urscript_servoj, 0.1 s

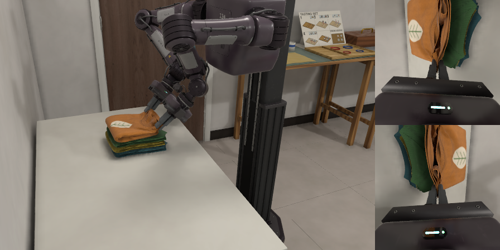R joints 75 53 -147 136 55 -63 -21, 369 -146 101, 71 12 -69, 70 -3 71, 5. L joints 94 -5 -130 122 -78 -59 132, 375 4 101, 70 -16 -69, -70 2 -71, 5. Torso joints 755. Base. Camera 776 1109 685, -38 -81 -44, -91 42 1
servoj([1.3163, 0.9214, -2.5659, 2.3814, 0.9681, -1.1025, -0.3625]) # right
rq_move(244) # right
servoj([1.6355, -0.0949, -2.2638, 2.1287, -1.3625, -1.0301, 2.3059]) # left
rq_move(243) # left
set_torso([0.755])
set_base([0.000, 0.000, 0.0000])

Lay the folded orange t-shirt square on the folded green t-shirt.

servoj([1.2613, 0.9080, -2.5554, 2.3536, 1.0453, -1.0745, -0.4226]) # right
rq_move(247) # right
servoj([1.6114, -0.1098, -2.2835, 2.1058, -1.3580, -1.0486, 2.3089]) # left
rq_move(247) # left
set_torso([0.754])
set_base([0.000, 0.000, -0.0002])
